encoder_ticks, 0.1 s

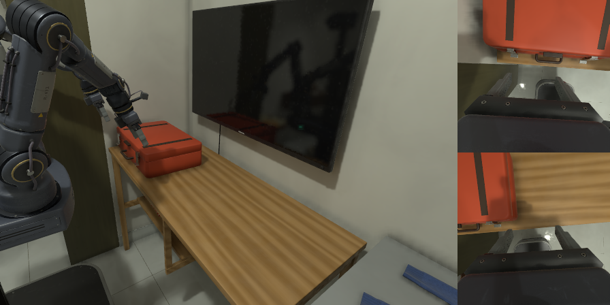R joints -19 19 15 116 -48 48 64, 428 -73 232, 38 -1 -93, -2 -100 0, 89. L joints 14 -1 4 120 -23 42 0, 394 310 233, 31 0 -95, -2 -100 0, 91. Torso joints 494. Base. Camera 112 -996 581, 59 71 -39, 78 -62 6
1835,2269,2222,3363,1499,2590,2777,89,2211,2037,2096,3409,1783,2522,2053,91,494,0,0,2048

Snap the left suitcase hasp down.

done
